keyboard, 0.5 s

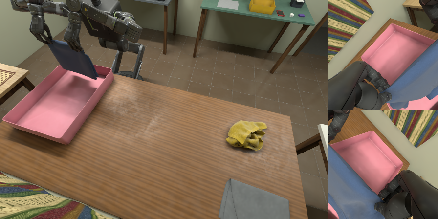R -684 566 889, 0 100 10, -9 10 -99, 2, tips 17 34 125, 22 52 126, 3 51 126, -13 48 122, -27 49 109. L -497 565 827, 5 100 9, 49 -10 87, 4, tips 17 -36 125, 22 -55 127, 6 -54 128, -12 -47 122, -28 -49 109. Base. Camera 870, 2 82 57, 100 -2 0

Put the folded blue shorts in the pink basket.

R> d1 f42 w4 i2 x2 L> d2 f42 w4 i1 l1 x4
